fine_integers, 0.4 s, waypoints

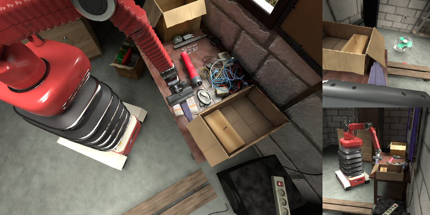R 689 119 64, 62 -54 -57, -66 -75 0, 0. Camera 696 -145 791, -22 36 -91, 93 36 -9
68909,11949,6444,23608,-8971,12389,0

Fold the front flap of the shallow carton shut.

68453,10222,10701,23630,-8964,12401,35
